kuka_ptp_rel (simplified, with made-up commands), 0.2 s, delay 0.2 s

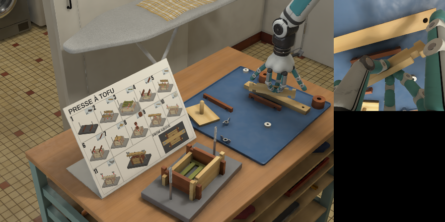R joints 16 44 107 0 29 -119, 544 -142 95, 0 0 -100, -22 98 0, 8, tips 0 -12 145, 97 -32 142, 7 10 145, -6 10 145, -98 -32 141. Torso joints 888. Base. Camera 15 1333 1086, 46 -67 -59, -82 -57 -1

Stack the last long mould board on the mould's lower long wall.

PTP_REL {A1 -6.34, A2 -1.22, A3 -0.30, A4 0.69, A5 1.53, A6 -2.72}
GRIP(0.0)
SET_middle({middle_x -0.1, middle_y -1.0, middle_z 0.8})
SET_ring({ring_x 1.0, ring_y -1.1, ring_z -1.1})
SET_little({little_x 1.5, little_y 0.3, little_z 0.2})
